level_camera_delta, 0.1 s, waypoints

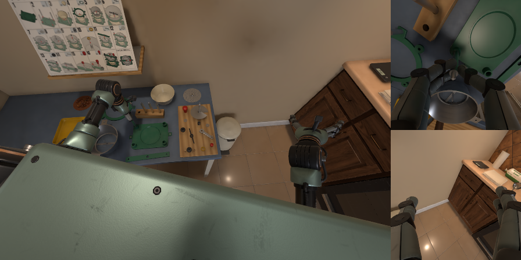R 465 501 292, 62 33 71, 78 -39 -49, 126, tips 0 -75 146, 12 74 147, -12 74 147. L -365 701 435, -3 100 2, 57 4 -82, 1, tips 0 11 145, 12 -6 146, -12 -10 147. Base. Head 13 63. Camera 833, 0 89 45, 100 0 0

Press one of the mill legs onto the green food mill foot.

R500500500500499500500t500500500i500500500m500500500 L500502500500500500499t500491496i500504499m500509496 B500500500
